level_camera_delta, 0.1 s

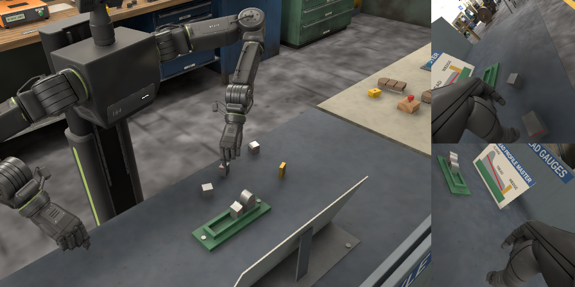R -344 655 568, 0 100 1, 94 0 -35, 27, tips 13 12 105, 12 67 106, 5 37 62, -8 34 55, -18 33 50. L 2 732 952, 1 100 -1, 31 1 95, 27, tips 13 -12 105, 13 -66 106, 6 -37 62, -8 -34 55, -18 -33 50. Base. Camera 806, -3 57 82, 100 5 0

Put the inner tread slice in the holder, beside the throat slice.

R500500500500500500501t500500500i500500500m500500499r500500500l500500500 L497514518500512501501t500501500i500500500m500500500r500500499l500500500 B500500500
